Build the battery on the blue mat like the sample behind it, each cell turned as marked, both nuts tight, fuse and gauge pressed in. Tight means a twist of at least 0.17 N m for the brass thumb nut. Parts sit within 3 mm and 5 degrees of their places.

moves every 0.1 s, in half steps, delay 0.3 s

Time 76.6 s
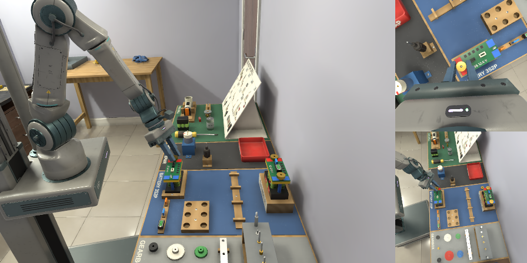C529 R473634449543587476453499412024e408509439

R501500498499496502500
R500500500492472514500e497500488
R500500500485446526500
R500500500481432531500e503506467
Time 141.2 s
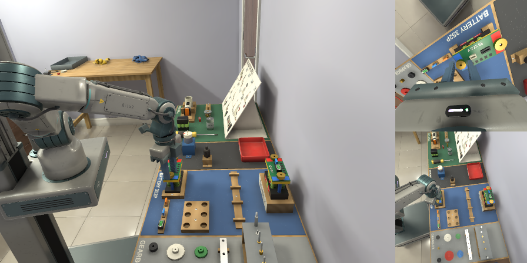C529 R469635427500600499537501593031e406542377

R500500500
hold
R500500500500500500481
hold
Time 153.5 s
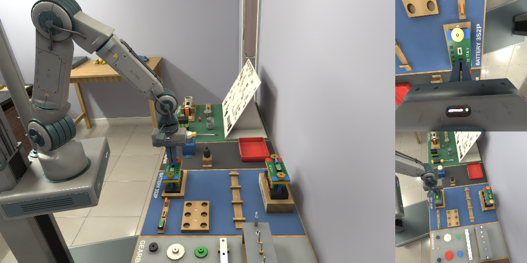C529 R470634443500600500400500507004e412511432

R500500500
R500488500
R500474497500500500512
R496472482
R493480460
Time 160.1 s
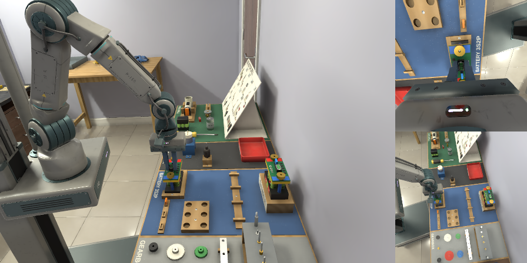C529 R470634435501600500400501505015e411512428

hold
R499528502
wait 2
R499520502
R499512502
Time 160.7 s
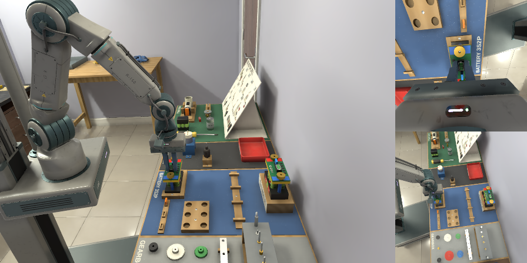C529 R470635435501600500400501505015e412512428

R499504502
R499498502
R499496502
hold
hold
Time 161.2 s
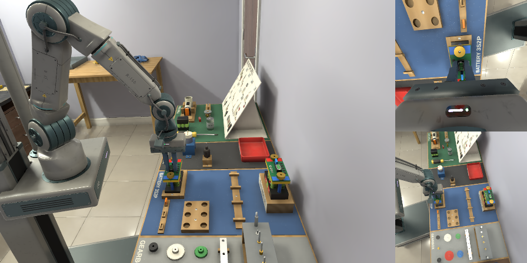C529 R470635435501600500400501505015e412512428

R499498502501500498513
hold
R500498500
hold
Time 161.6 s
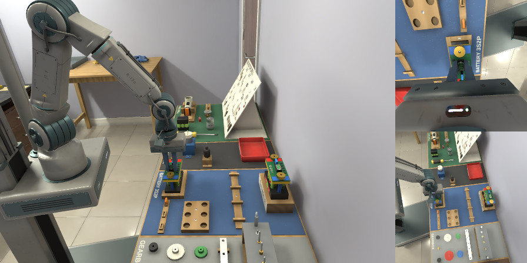C529 R470635435501600500400501505015e412512429

R500496500
R500480500
R500464500499498502500
R503450500496490499500
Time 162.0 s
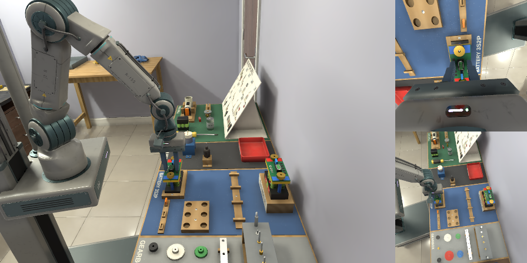C529 R470635435502600500400502505028e411511429

R506444499490482497500
R507450498485476496500
R508462499484470495500
R510470500482468494500
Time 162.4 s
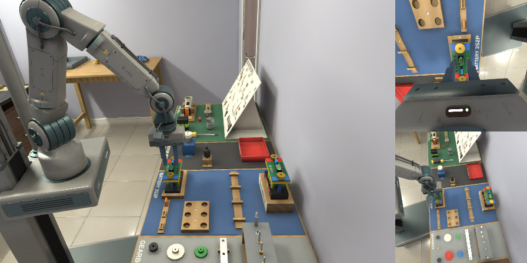C529 R470628435502600499400502502028e406509431

R508472499482468494500
R508472499482468494500
R510472497482468494500
R511472499482468494500
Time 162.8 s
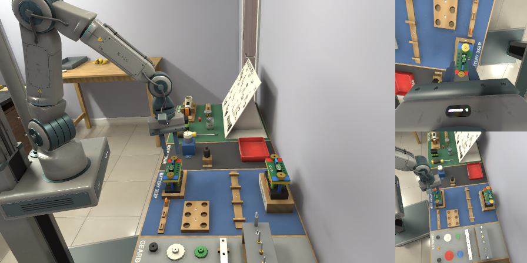C529 R472619435507599488402504481028e400506437

R510472500482470494500
R508472499482470494500
R508472499482470494500
R508476499485472493500
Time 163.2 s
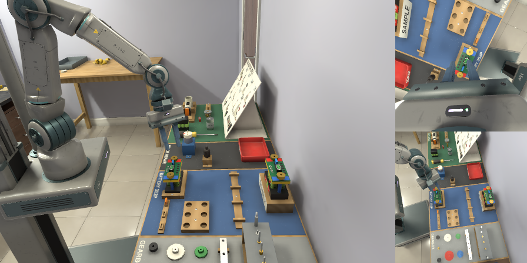C529 R474612435516596477410504457028e395504441

R506482499488478496500
R503490500
hold
R500500500500500500500
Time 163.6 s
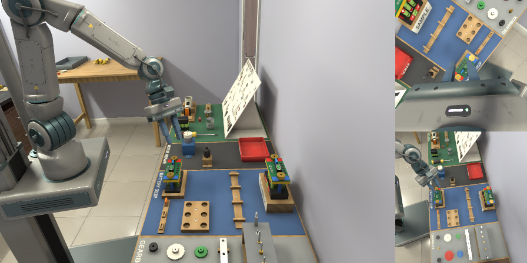C529 R476607434526592469422502438028e389503445

hold
hold
hold
hold
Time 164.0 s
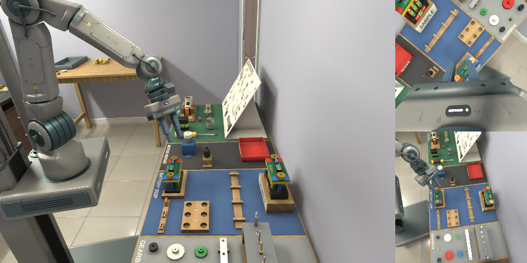C529 R476605434528591468425500434028e388503445

hold
hold
hold
hold
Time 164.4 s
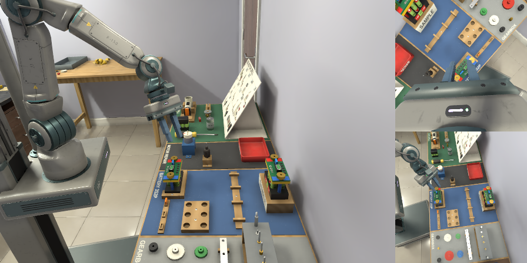C529 R476605434528590468425500434028e388503445

hold
hold
hold
hold
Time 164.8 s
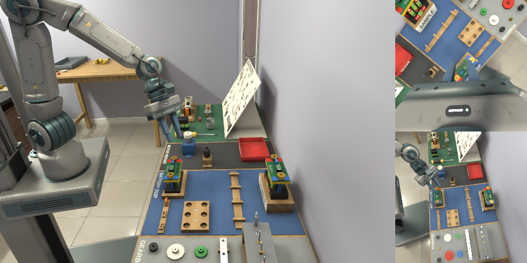C529 R476605434528590468425500434028e388503445

done
